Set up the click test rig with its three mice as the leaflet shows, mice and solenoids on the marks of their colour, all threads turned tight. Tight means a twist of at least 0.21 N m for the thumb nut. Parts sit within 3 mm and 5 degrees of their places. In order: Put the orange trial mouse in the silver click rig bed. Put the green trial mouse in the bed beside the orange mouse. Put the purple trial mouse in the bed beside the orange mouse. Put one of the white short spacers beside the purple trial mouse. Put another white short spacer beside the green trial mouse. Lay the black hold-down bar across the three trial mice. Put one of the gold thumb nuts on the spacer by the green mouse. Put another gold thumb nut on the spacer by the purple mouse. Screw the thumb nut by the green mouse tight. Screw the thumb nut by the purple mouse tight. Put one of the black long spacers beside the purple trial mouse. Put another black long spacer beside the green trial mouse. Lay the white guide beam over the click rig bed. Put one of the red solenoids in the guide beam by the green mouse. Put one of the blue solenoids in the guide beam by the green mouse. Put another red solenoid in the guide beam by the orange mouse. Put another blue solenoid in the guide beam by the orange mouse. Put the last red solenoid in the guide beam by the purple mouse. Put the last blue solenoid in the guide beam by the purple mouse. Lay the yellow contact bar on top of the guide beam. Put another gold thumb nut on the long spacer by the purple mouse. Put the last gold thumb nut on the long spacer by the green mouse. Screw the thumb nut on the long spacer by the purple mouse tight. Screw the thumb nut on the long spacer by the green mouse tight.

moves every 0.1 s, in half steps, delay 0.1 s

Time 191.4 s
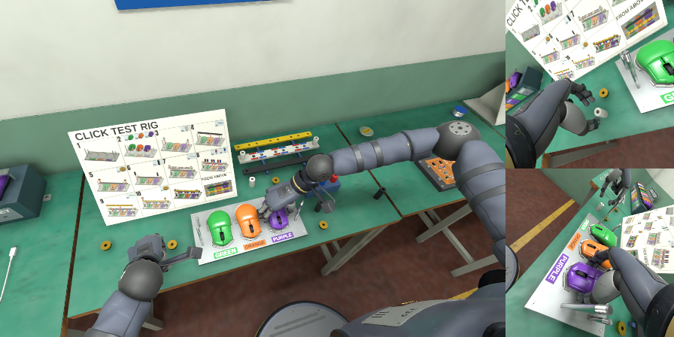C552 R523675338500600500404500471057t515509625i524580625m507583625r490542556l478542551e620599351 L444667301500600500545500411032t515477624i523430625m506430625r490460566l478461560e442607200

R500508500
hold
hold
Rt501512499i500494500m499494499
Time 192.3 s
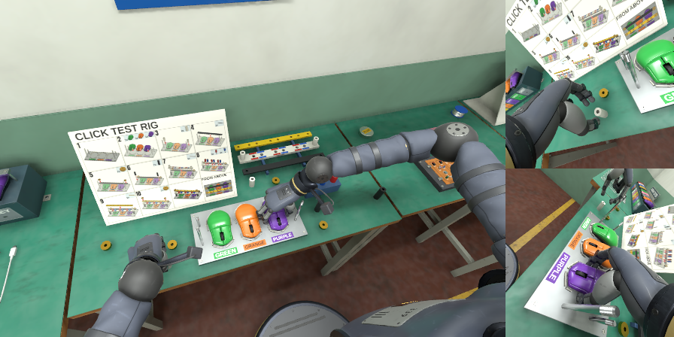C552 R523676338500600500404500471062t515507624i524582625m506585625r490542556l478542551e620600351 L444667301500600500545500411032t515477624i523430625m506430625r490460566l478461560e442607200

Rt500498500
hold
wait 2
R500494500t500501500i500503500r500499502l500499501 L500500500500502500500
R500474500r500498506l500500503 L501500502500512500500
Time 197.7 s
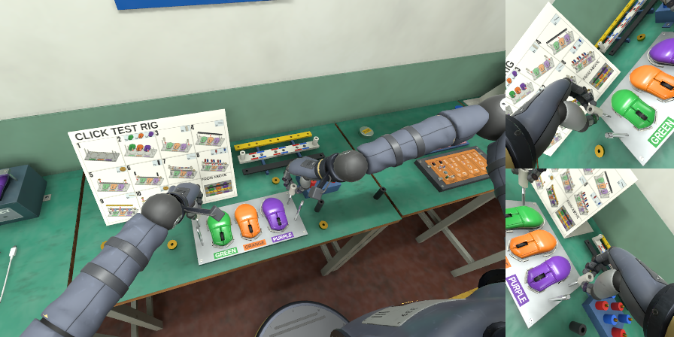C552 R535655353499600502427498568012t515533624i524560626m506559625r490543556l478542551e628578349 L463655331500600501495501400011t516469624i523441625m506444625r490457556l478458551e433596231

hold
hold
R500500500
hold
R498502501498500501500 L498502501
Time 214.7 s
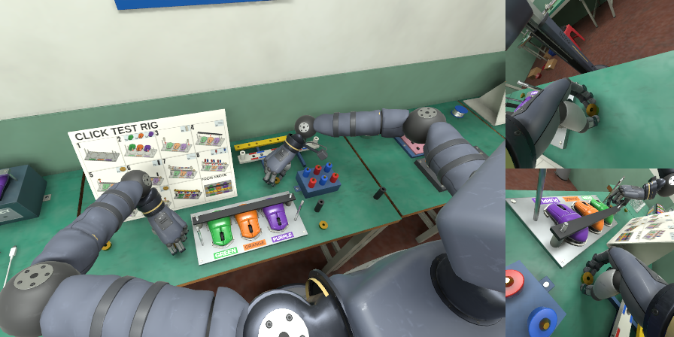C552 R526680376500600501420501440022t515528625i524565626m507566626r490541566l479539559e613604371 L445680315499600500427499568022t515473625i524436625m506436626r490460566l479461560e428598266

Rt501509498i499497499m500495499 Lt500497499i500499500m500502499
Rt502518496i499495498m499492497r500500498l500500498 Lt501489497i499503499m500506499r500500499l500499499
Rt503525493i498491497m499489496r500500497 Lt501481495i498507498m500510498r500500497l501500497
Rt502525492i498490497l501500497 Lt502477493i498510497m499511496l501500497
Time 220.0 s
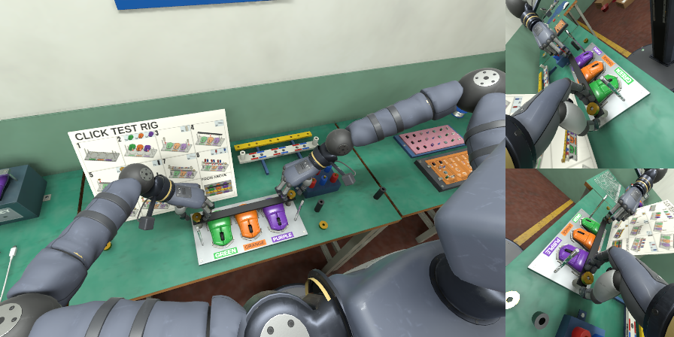C552 R536664352499600500404499471036t515521625i524572626m507573626r490540566l479539560e626575367 L462665331500600501402500480036t515479624i524428625m506427626r490460565l478460558e427596255

R512504521 L486502483
R482502567m499497499 L511500432l500501501
R460502552499500498500m498493499e480540513 L537500443i500506499
R454500503m499497499e453500505 L548500492m501505498e499492503
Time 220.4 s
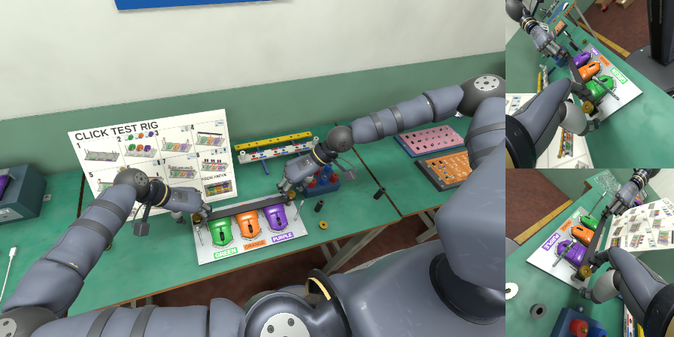C552 R535665358499600500404499471037t515521625i524574626m506573625r490540566l479539560e628580368 L463665325500600501402500479037t515479624i524427625m506426626r490460566l478461560e428597248

R476500452e453462494 L526500547i500501500m500502499
R512500430m500501500e470436482 L493500575
R543500449 L465500553i500499500
R551498493t505506499 L454498507t497496499
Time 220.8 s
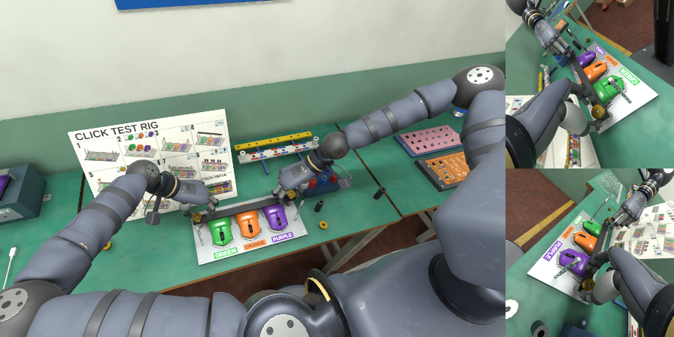C552 R535665347499600500404499470038t514519625i524572626m506572625r490540566l479539560e622570366 L463665336500600500402500480037t515480624i524428625m506428625r490460566l478461560e428595260

R524498548t501502499 L473498451
R486500578 L508500420t500499500
R460502556m500494499e482538512 L537502443i500505500
R452502504e450498505 L546502493i500503500
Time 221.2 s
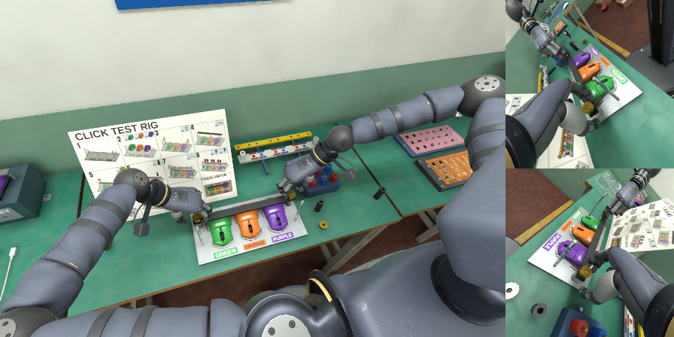C552 R536665358499600499404499471039t515522624i525577626m506574626r490540566l479539560e629579367 L462665326500600501402500479038t515478624i524426625m506425626r490460566l478461560e427597251

R475500450e453460494 L526500547
R511500428m500501500e470434482 L493502575
R543500449m500501500 L465500553t497499500
R551498493t505506500 L454498507e501496506
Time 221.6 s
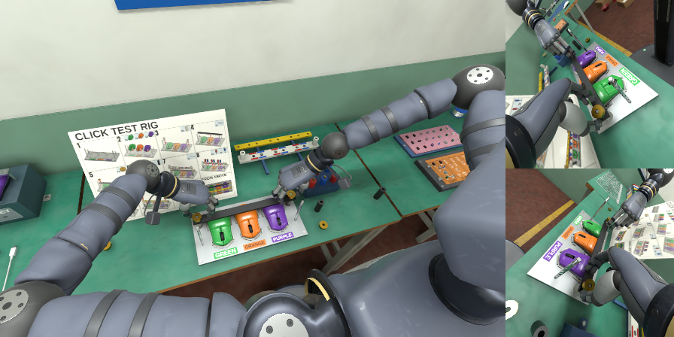C552 R535665347499600500404499470038t514520624i524572626m507573625r490540566l479539560e622570366 L463665336500600500402500480037t515480624i524428625m506428625r490460566l478461560e427595260

R524498548 L473498451e500500450
R488500577t500500501 L508498420
R460502556m499495499 L536502441
R450502505 L546502493
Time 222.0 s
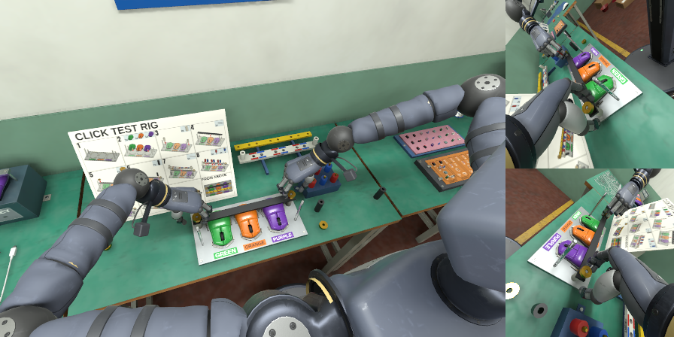C552 R535665358499600500404499471038t515521625i524574626m507573625r490540566l479539560e628580368 L463665325500600501402500479037t515479624i524428625m506426625r490460566l478461560e428597249

R473500451e450458493 L527500549
R512500427e466428480 L494500576
R545500450 L465498553
R551498493t505507499 L453498505t498496499
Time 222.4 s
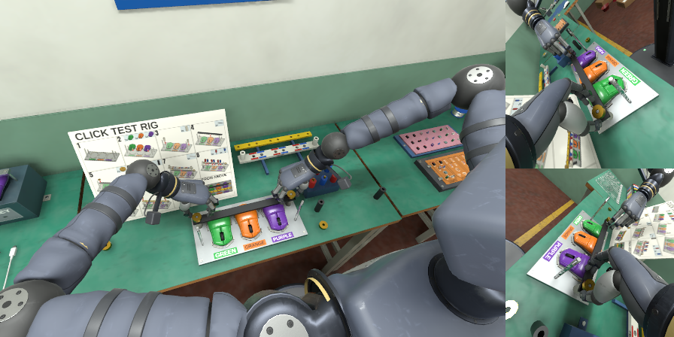C552 R535665347499600500404499470038t514519625i524572626m507572625r490540566l479539560e622570365 L463665336500600500402500480037t515480625i524428625m506428625r490460566l478461560e428595260

R523498549t502502499 L473500451
R486500578t500501500e528564517 L508500420
R460502556 L536502441
R452500504 L545502491
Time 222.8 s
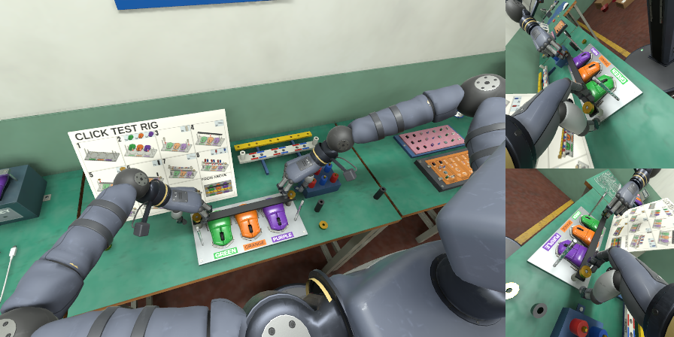C552 R536665358499600500404499471038t515522625i525577626m507573626r490540566l479539560e629578367 L462665326500600501402500479037t515478624i524427625m506424626r490460566l478461560e427597251

R475500450 L526502547
R512500427e467432482 L494500576e500480582
R543500449 L466498555
R551500493t506506499 L454498507t497496500
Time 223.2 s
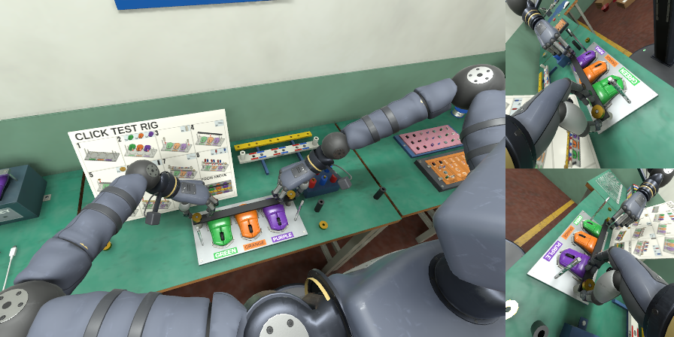C552 R534665348499600500405499470039t512518625i524572626m507572625r490540566l479539560e621572366 L464665336500600500402500480037t516480624i524428625m506428625r490460566l478461560e427595258

R524500548t502502500 L472500449
R488500577 L508498420
R460500556t499499500e482540512 L537502443
R450500505e452496504 L546502493m501505499
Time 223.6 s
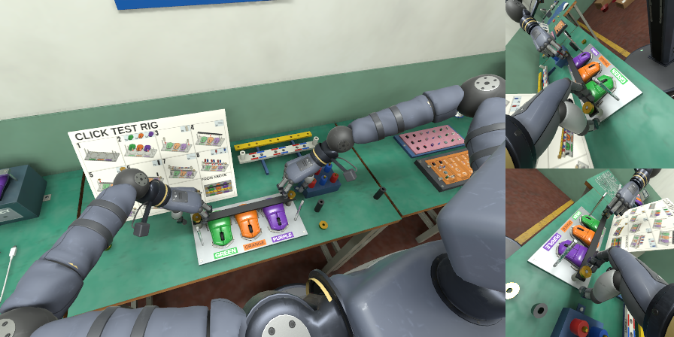C552 R536665357499600499404499471038t515522625i525577626m507573626r490540566l479539560e629579367 L462665326500600501402500479037t515478624i524427625m506425626r490460566l478461560e427597251

R473500451e450458493 L524500548
R512500427e467434482 L493500575
R544500448t503502500 L465498553t498499500
R551500493t506507500 L454500507t498497499
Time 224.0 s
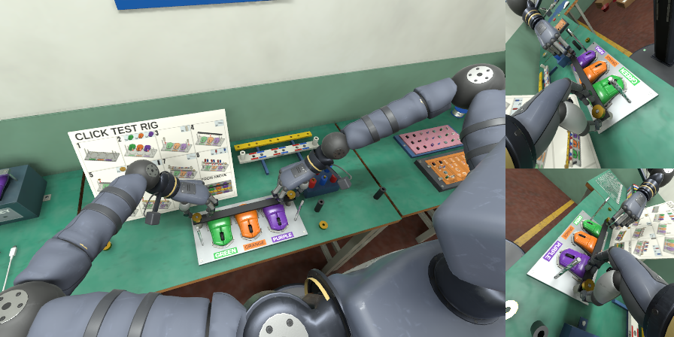C552 R534665348499600500405499470039t512518625i524572626m507572625r490540566l479539560e621572366 L464665336500600500402500480037t516480625i524428625m506428625r490460566l478461560e427595258

R523498549t502502500 L473500451t500499500
R488500577e532566517 L508500420
R462500555e486536512 L536502441
R452500504e453500505 L546502493
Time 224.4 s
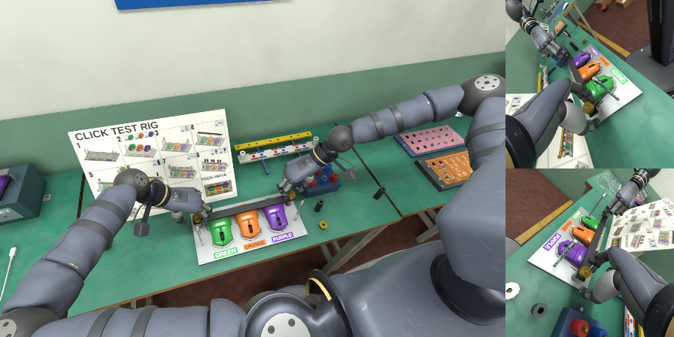C552 R535665358499600499404499471037t516521625i524574626m507573625r490540566l479539560e628579368 L463665325500600501402500479036t515478625i524428625m506427625r490460566l478461560e428597248

R473500451e453462494 L524500548
R511500428e467434482 L494500576e499480581
R543500449t503502500e506452483 L465498553
R551500493t504506500e545492494 L454496507t497496499
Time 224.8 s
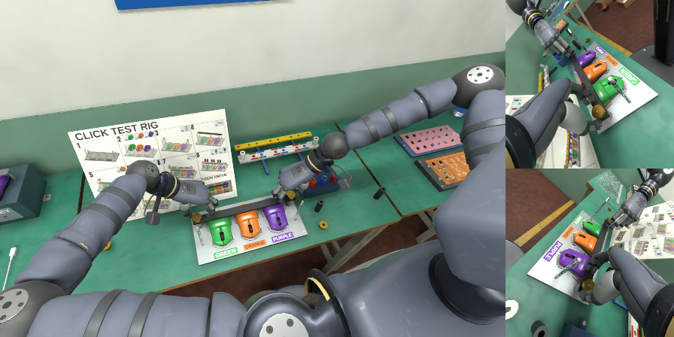C552 R535665347499600500404499470038t515520625i524572626m507572625r490540566l479539560e622570365 L463665336500600500402500480036t516479625i524428625m506428625r490460566l478461560e428595260

R524500548e556546510 L475498450t499499500
R488500577t500501500e530566518 L508498420
R460500556 L536504441
R450500505m499497499 L545504491
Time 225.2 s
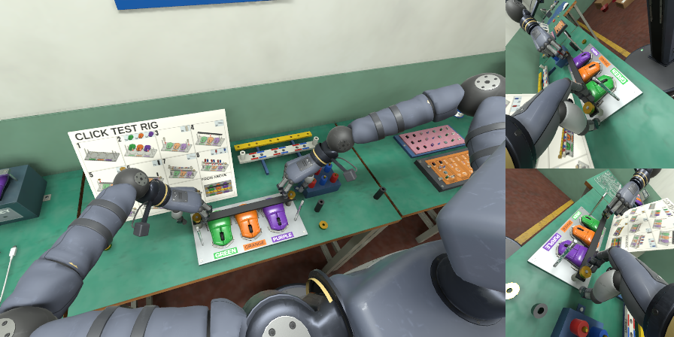C552 R535665358499600499404499471037t515522625i524574626m507573625r490540566l479539560e627579368 L463665325500600501402500479036t515478625i524428625m506427625r490460566l478461560e428597248

R473500451 L526500547
R512500427e469430481 L494500576
R544500448 L465498556
R553500484t506506499 L451498515
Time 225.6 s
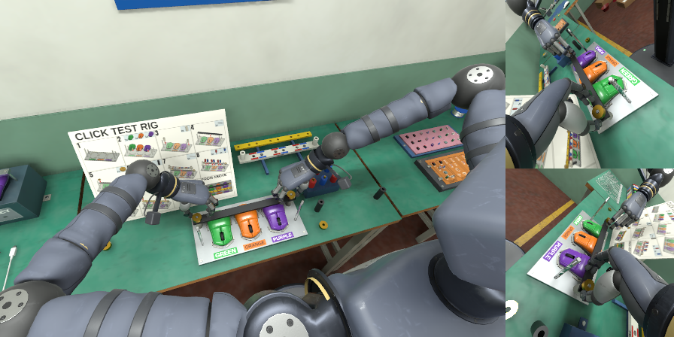C552 R534665348499600500405499470039t513518625i524572626m506572625r490540566l479539560e621572366 L464665336500600500402500480037t516480625i524428625m506428625r490460566l478461560e427595258

R538500502t501502500 L463498495
R515500503
Rt499500500 L497502499
hold
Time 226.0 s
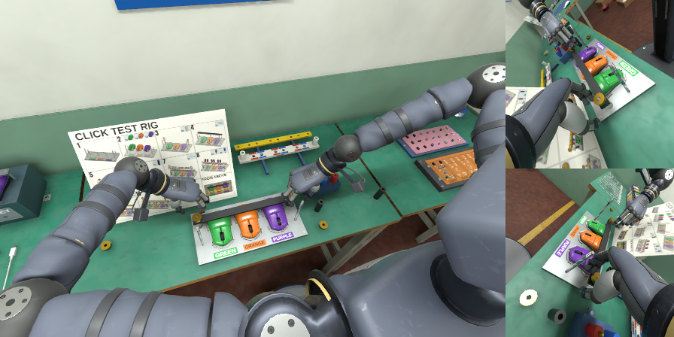C552 R540665348499600500404499471036t515522625i524572626m506573625r490540566l479539560e627571365 L458665336500600501402500480036t515479625i524428625m506428625r490460566l478461560e427596259

hold
hold
R486500544m501500501 L511500453
R471500580e512566518 L523500417
R459500559m499495500e484540513 L539502438
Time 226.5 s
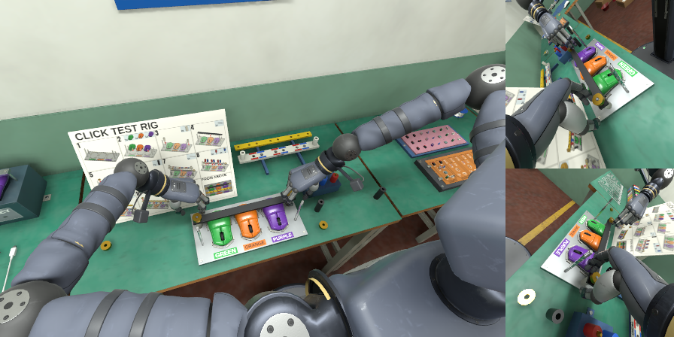C552 R539665350499600499405499470038t515522624i524572626m507577626r490540566l479539560e628574366 L459665333500600501402501479038t515479625i523423626m506428625r490460566l478461560e427596256

R452500504m499497499e455500505 L547500490
R475500450e453462494 L526500547e500482557
R511500428e467434482 L492500577
R544500448t504502500 L465498556
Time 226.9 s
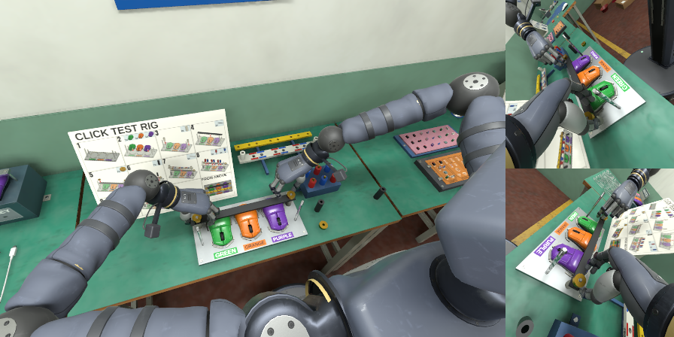C552 R532665352499600500404499470040t509517624i524572626m506572625r490540566l479539560e621572366 L466665331500600500402500480039t518482625i524428625m506428625r490460566l478461560e427595258

R552498492t507507500 L454498507t498497499
R523498547t502502500 L473498451
R488500577e528566517 L508500420
R460502556e484538513 L536504441
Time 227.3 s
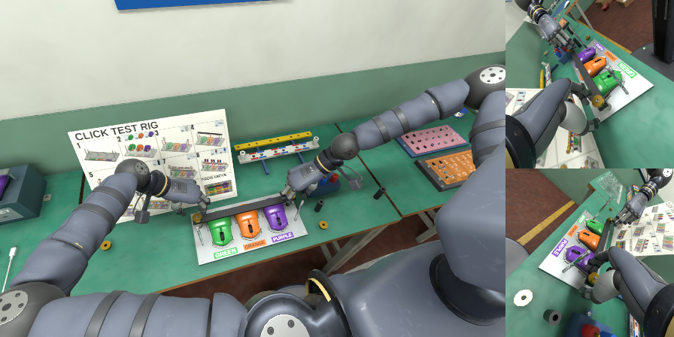C552 R538665353499600500404499470039t516522624i524574626m507577626r490540566l479539560e629578367 L460664330500600501402501479039t515478624i524423626m506426625r490460566l478461560e427597251

R452500504e453504505 L545502491
R475500450e455460493 L524500548
R512500427e466430480 L494500576
R543500449t503502500 L465498553
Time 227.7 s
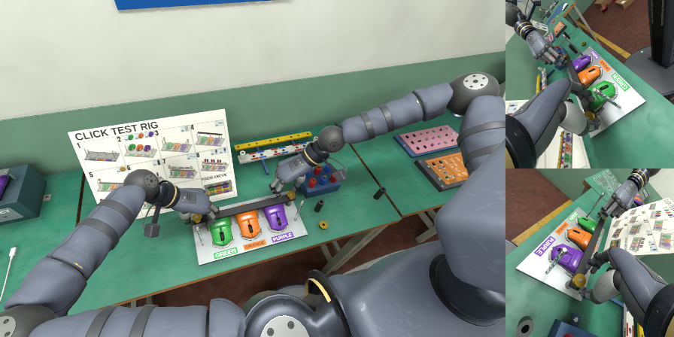C552 R531665353499600500404499470038t512519624i524572626m506572625r490540566l479539560e622576367 L466665329500600500402500479037t517480624i524428625m506428625r490460566l478461560e427596254

R551498493t505506500 L454498507
R524498548t501502500 L473500451
R488500577 L508500420
R460502556t499500500e484540513 L536502441
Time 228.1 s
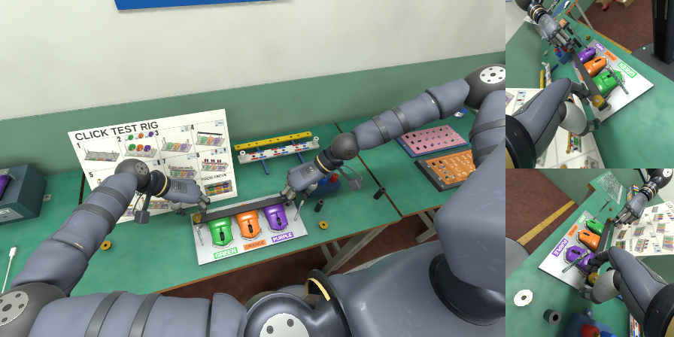C552 R539665351499600500405499470038t516522625i524572626m507577626r490540566l479539560e628574366 L459665333501600501402501479038t515479624i523423626m506428625r490460566l478461560e427596256

R450502505e450498505 L545502491e499494503
R473500451e450460493 L526500547
R512500427e467432482 L493500575
R544500448t504502500 L465500553
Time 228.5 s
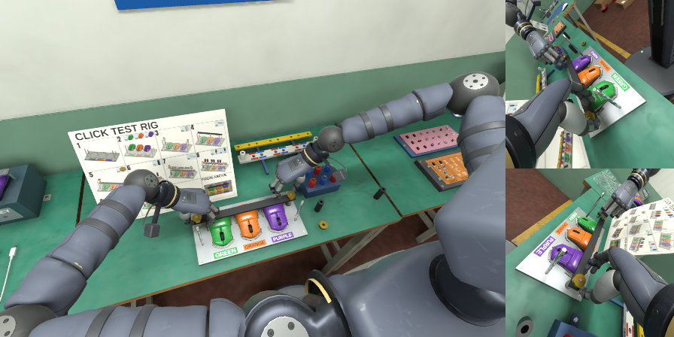C552 R531665353499600500404499470038t511520625i524572626m506572625r490540566l479539560e622576367 L466665329500600500402500480037t517480624i524428625m506428625r490460566l478461560e427596254

R552498492t506506500 L454498507
R523500547 L473498451
R485500577t500501500e532564517 L508498420
R460502556t499500500e484540513 L536502441
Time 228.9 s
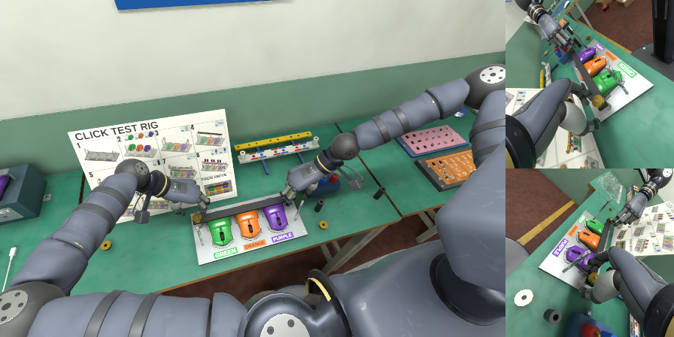C552 R539665351499600500405499470038t516522625i524572626m507577626r490540566l479539560e628574366 L459665333500600501402501479038t515479624i523423626m506428625r490460566l478461560e427595256

R453500505i499495499e455502505 L545504491
R475500450e450464493 L526500547
R511500428e464434481 L493500575
R543500449t504502500 L465498553
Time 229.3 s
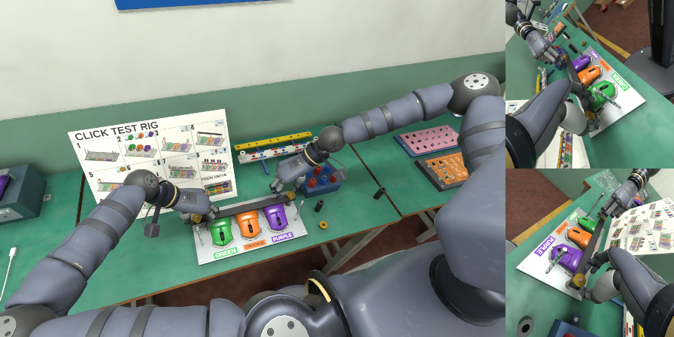C552 R531665353499600500404499470037t511520625i524572625m506572625r490540566l479539560e622576367 L466665329500600500402500480037t517480624i524428625m506428625r490460566l478461560e427596254

R552498490t507507499 L454500507
R523498547t502502500 L473500451
R486500578 L508498420
R461502553e484540513 L536502441
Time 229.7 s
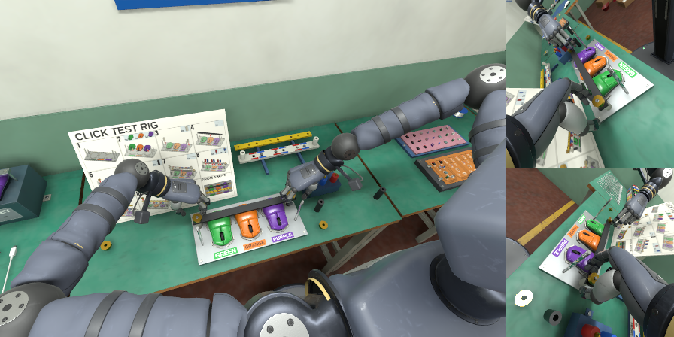C552 R539665351499600500404499470037t516522624i524572625m507577626r490540566l479539560e628574366 L459665333501600501402501479038t515479624i523423626m506428625r490460566l478461560e427596256

R451500506e455498505 L546504488
R473500451e450460493 L525500546e498482558
R511500428e464432481 L494500576
R544500448 L465498556
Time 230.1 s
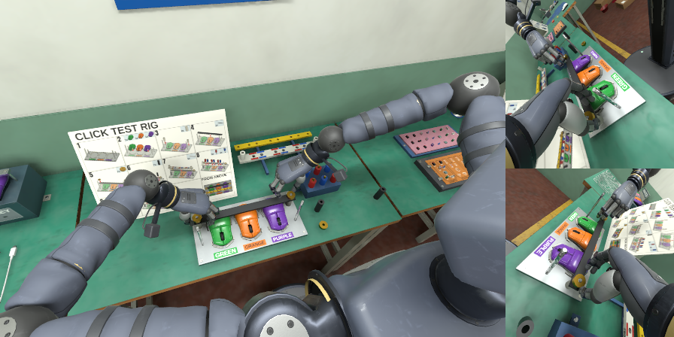C552 R531665353499600500404499470038t512519625i524572625m506572625r490540566l479539560e622576367 L466665329500600500402500480037t516480624i524428625m506428625r490460566l478461560e427596254

R552500492t506507499 L455498505
R523498547t501502499 L474498448
R486500578e530566518 L508500420
R458500557 L536504441
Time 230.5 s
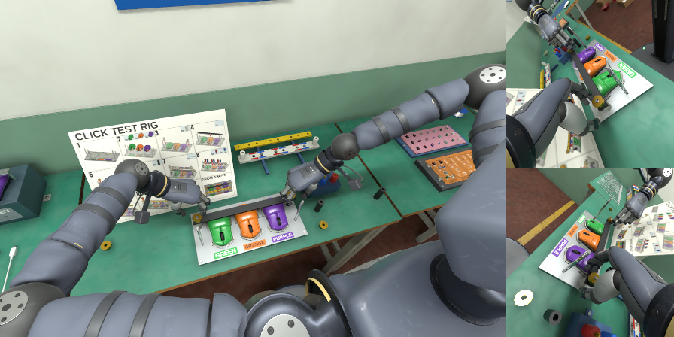C552 R539665350499600500405499470037t516522624i524572625m507577626r490540566l479539560e628574366 L459664333501600501402501479039t515479624i523422626m506428625r490460566l478461560e427596256

R451500506t500499500 L545504491
R475500450 L526500547
R512500427e466432480 L493500575
R544500448 L465498553
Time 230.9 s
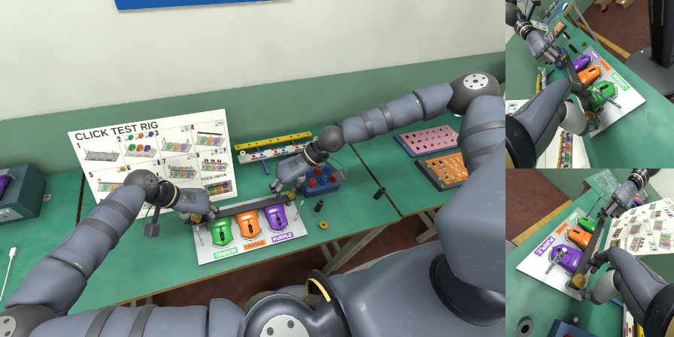C552 R531665353499600500404499471038t512519624i524572625m506572625r490540566l479539560e622576367 L466665329500600500402500479037t517480624i524428625m506428625r490460566l478461560e427596254

R551500493t505506500 L453498505t498497500e501496506
R522498547t501502500 L474498448
R488500577 L508498420
R460502556e487540514 L536504441
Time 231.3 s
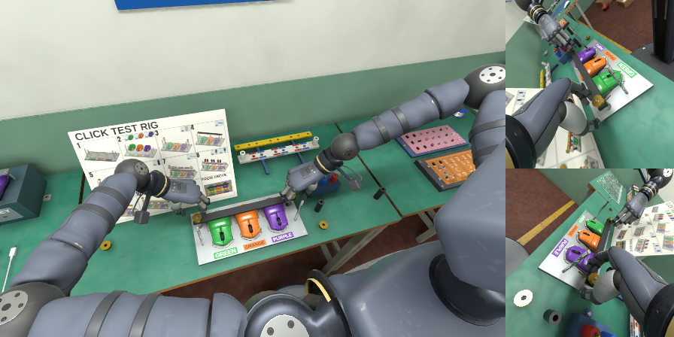C552 R538665350499600500405499470038t516521624i524572625m507577626r490540566l479539560e628574366 L459664333500600501402501479039t515479624i523422626m506428625r490460566l478461560e427596256

R451500506e455496505 L545504491
R473500451i499497500e452458492 L526500547
R510500431i500499500e467436482 L496500571
R523500467 L484498534
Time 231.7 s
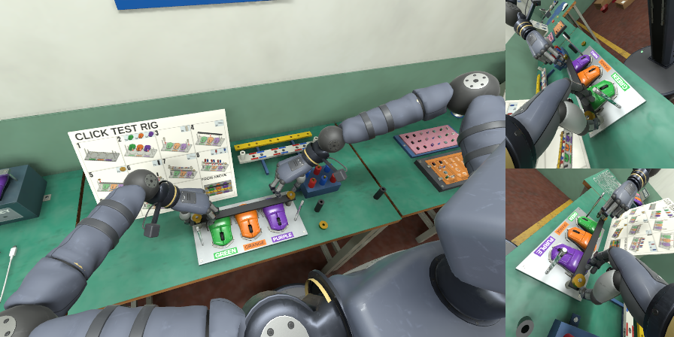C552 R532665352499600500404499471041t509516624i524572625m506572625r490540566l479539560e621572366 L465665332500600500402500480039t518482625i524428625m506428625r490460566l478461560e427595258

R519498514t506507500 L486498478
R510500526t501502500 L489500467
R504500511
hold
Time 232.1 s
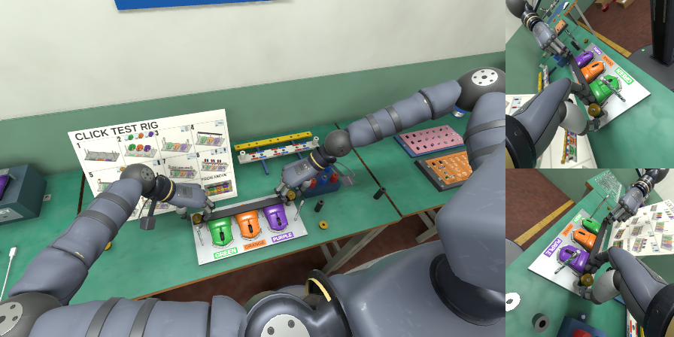C552 R535665352499600500404499471035t516522624i524572625m506572625r490540566l479539560e625574367 L463665331500600501402500479036t515479625i524428625m506428625r490460566l478461560e427596254

R499500503
L502500499500498500500
L501498497500486500500
L501500497500472500500
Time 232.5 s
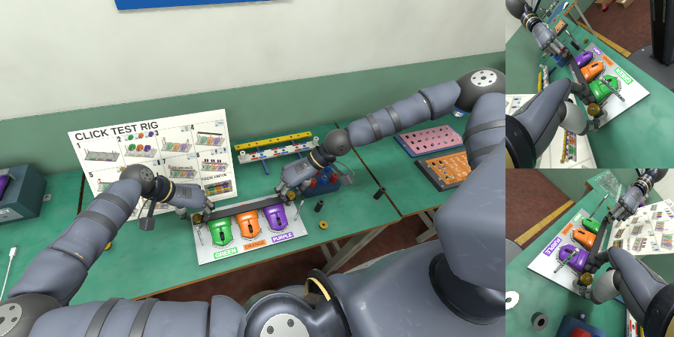C552 R535665352499600500404499471035t515522624i524572625m506572625r490540566l479539560e625575367 L463665331500600501402500478035t515479625i524428625m506428625r490460566l478461560e427596253

L500502500500464500500
L502502499500464500500
L502500499500464500500
L500500500500464500500
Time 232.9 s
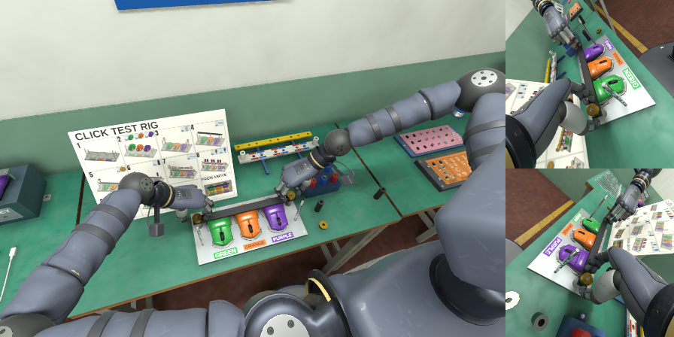C552 R535665352499600500404499471035t515522624i524572625m506572625r490540566l479539560e625575367 L463665331500600500410500457035t515479625i524428625m506428625r490460566l478461560e428597248

L500500500500464500500
L500500500500464500500
L500500500500464500500
L500500500500464500500
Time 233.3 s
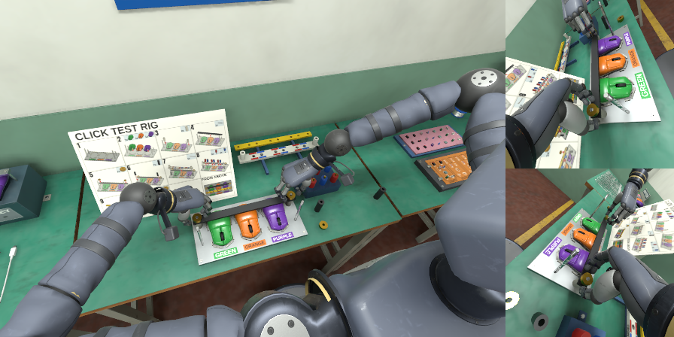C552 R535665352499600500404499471035t515522624i524572625m506572625r490540566l479539560e625575367 L463665331500600500425500434035t515479625i524428625m506428625r490460566l478461560e428599242

L502500499500464500500
L502500499500464500500
L500498500500466500500
L500498500500464500500
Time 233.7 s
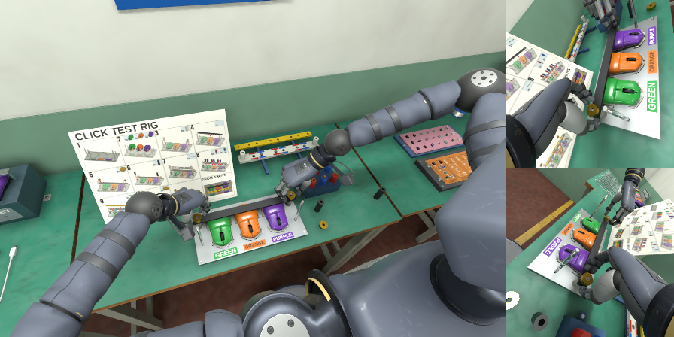C552 R535665352499600500404499471035t515522624i524572625m506572625r490540566l479539560e625575367 L463666330500600500445500416035t515479625i524428625m506428625r490460566l478461560e429600237

L500500500500464500500
L500500500500464500500
L500500500500464500500
L502500499500466500500
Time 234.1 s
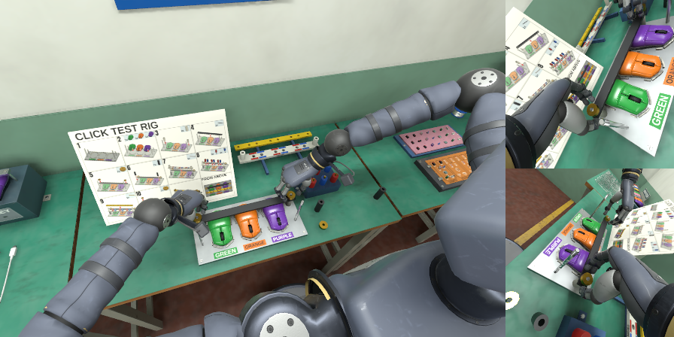C552 R535665352499600500404499471035t515522624i524572625m506572625r490540566l479539560e625575367 L463665331500600500469500405035t515479625i524428625m506428625r490460566l478461560e430601234

Re512520505 L502500499500478500500
Re525540509
Re528554510
R500500500e527558508
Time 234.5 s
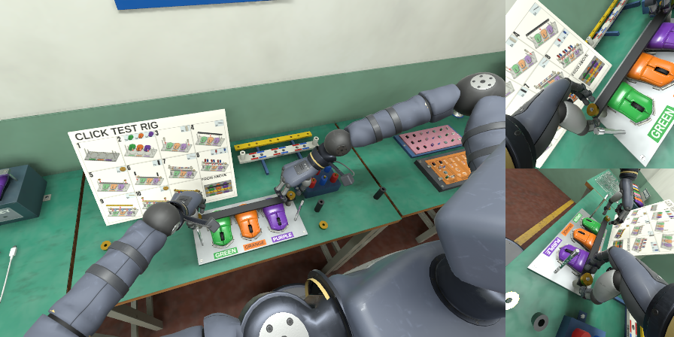C552 R535665352499600500404499471035t515522624i524572625m506572625r490540566l479539560e629582368 L463665330500600500485500401035t515479625i524428625m506428625r490460566l478461560e430601233

Re526560506
Re523564504
Rt500504500i500495500m500495500e522558502 L500500500499498498500t500494500i500505500m500505500
R501502502e512544500 L500500500499484498500
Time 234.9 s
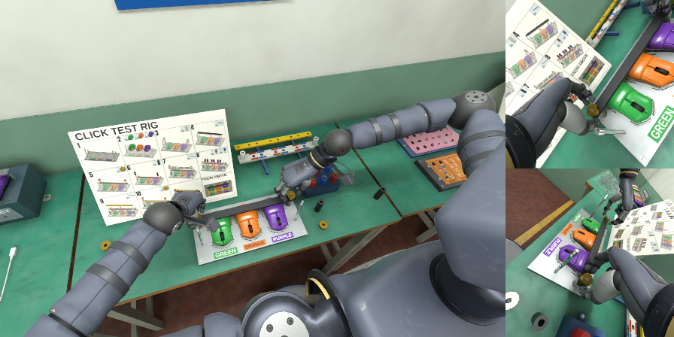C552 R535665352499600500404499471035t515522624i524572625m506572625r490540566l479539560e634595369 L463665330500600500485500401035t515479625i524428625m506428625r490460566l478461560e430601234

R499504503502500499500t500504500i500495500m500495500e503524501 L500500500500474500500i500505500m500505500
Rt500504500i500495500m500495500 L500500500500482500500t500495500i500505500m500505500
Ri500495500m500495500 L500498500500494500500t500495500i500505500m500505500
R500498500t499504500i500495500m500495500 Lt500500499i500505500m500499500
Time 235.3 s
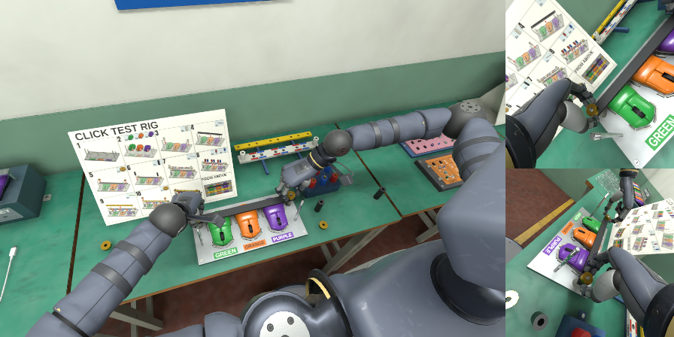C552 R535665353500600500404500471024t516526624i524566625m506566625r490540566l479539560e634598369 L463665330501600500498500400024t515473625i524434625m506434625r490460566l478461560e430600234

Rt500505499i499497499m500497499 Lt501493498i499503499m500503499
Rt501516495i498492497m500493496r500500497l500501498 Lt502482494i498508497m499508496r500500498l501499498
Rt503526490i498487495m499488494l501500497 Lt503473491i498512496m499513495r500500497
Rt503528489i498486495m499486493r500500497l501500497 Lt502479494i499510497m499509497l501499497
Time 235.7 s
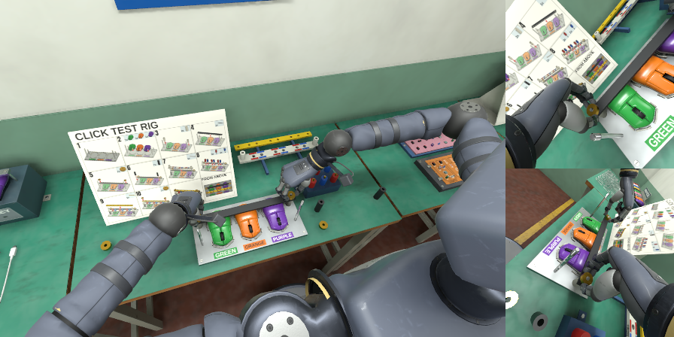C552 R535665353500600500404500471019t516529624i524563625m506564625r490540564l479539558e634598369 L463665330501600500498500400019t515470624i524436625m506436625r490460564l479460558e430600234

R500498500500504500500i498485495m499485494r500500497l501501497 L500500500500502500500m500509497r500500497
R500498500500516500500i497485495m500486494r500500497l501500497 L500500500500514500500t502480493r500500497l500500498
R500500500500530500500r500500497l500500498 L500500500500528500500t502479493i498510497l500500498
R499500498500536500500r500500497l500500498 L500500500500534500500r500500497l500500498
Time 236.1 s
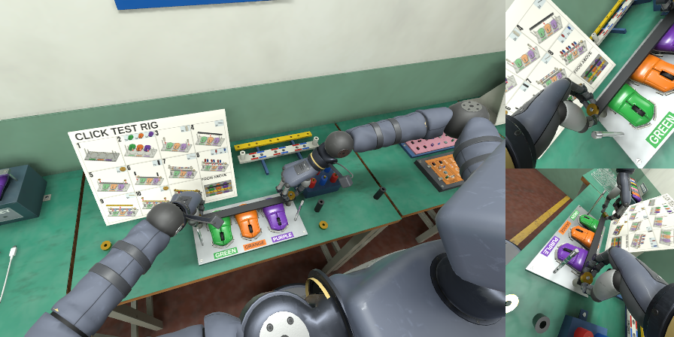C552 R535665353500600500402500482017t514530624i525563625m505562625r490540561l479539555e635597369 L463665330500600500488500401019t517470624i524436625m506436625r490460561l479460555e430600234

R500500500500536500500 L500500500500536500500t500478492i498511496m500510496l500499498
R500500500500536500500t506527489r500501497l500501498 L500500500500536500500t498478492r500499497l500499498
R500500500500536500500e500508500 L501500502500536500500t498476491i498513496m500511496r500499497l500499498
R500500500499538498500 L501500502500534500500t497473489i498515495m500512495l500499498
